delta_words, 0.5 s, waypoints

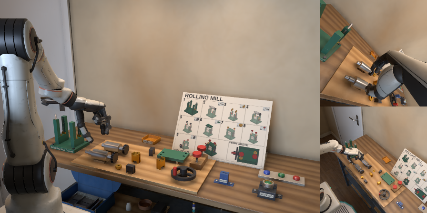R -271 476 1202, 32 95 -8, 56 -12 82, 61, tips 22 25 177, 33 108 178, 9 108 178, -15 57 94, -30 55 85. Base. Camera 609, 0 28 96, 100 0 0

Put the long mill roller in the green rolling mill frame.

R right 16 down 29 near 3 ccw 1 tipright 6 open 1t500500500i500500500m500500500r500500500l500500500 B500500500
